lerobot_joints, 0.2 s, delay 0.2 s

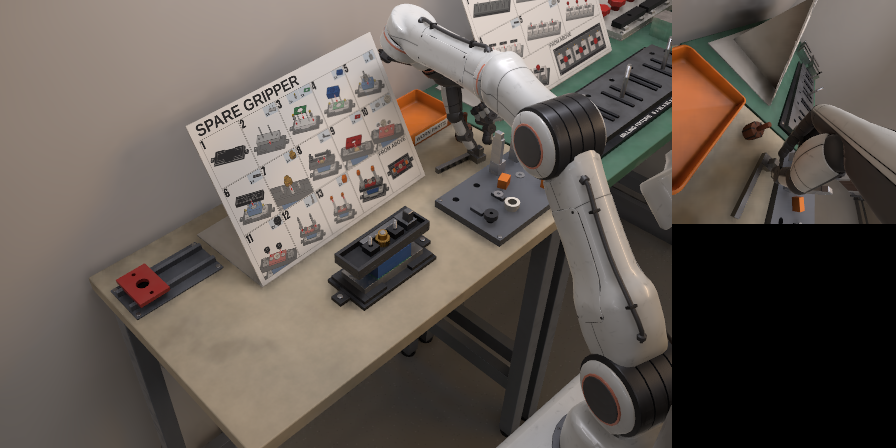R joints 15 35 65 -76 112 41, 607 -297 51, -33 3 -94, -10 -99 1, 7, tips 21 46 177, 22 87 179, 9 62 105, -14 57 94, -30 55 85. Torso joints 345. Base. Camera -169 690 942, 58 -46 -67, -65 -76 -4
{"j1.pos": 15.2, "j2.pos": 35.4, "j3.pos": 65.1, "j4.pos": -76.3, "j5.pos": 111.6, "j6.pos": 41.1, "grip.pos": 5, "thumb_x.pos": 21.1, "thumb_y.pos": 46.2, "thumb_z.pos": 177.0, "index_x.pos": 22.1, "index_y.pos": 86.7, "index_z.pos": 178.5, "middle_x.pos": 8.9, "middle_y.pos": 61.9, "middle_z.pos": 105.3, "ring_x.pos": -13.8, "ring_y.pos": 57.1, "ring_z.pos": 94.0, "little_x.pos": -30.1, "little_y.pos": 55.1, "little_z.pos": 84.8, "t1.pos": 344.8, "forward.pos": 0.0, "left.pos": 0.0, "turn_left.pos": 0.0}

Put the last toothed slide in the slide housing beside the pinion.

{"j1.pos": 15.2, "j2.pos": 35.6, "j3.pos": 66.1, "j4.pos": -75.6, "j5.pos": 110.4, "j6.pos": 42.5, "grip.pos": 5, "thumb_x.pos": 21.2, "thumb_y.pos": 46.0, "thumb_z.pos": 177.1, "index_x.pos": 22.0, "index_y.pos": 86.8, "index_z.pos": 178.5, "middle_x.pos": 8.8, "middle_y.pos": 61.9, "middle_z.pos": 105.4, "ring_x.pos": -13.8, "ring_y.pos": 57.2, "ring_z.pos": 94.0, "little_x.pos": -29.7, "little_y.pos": 55.0, "little_z.pos": 84.9, "t1.pos": 344.8, "forward.pos": 0.2, "left.pos": -0.1, "turn_left.pos": 0.0}
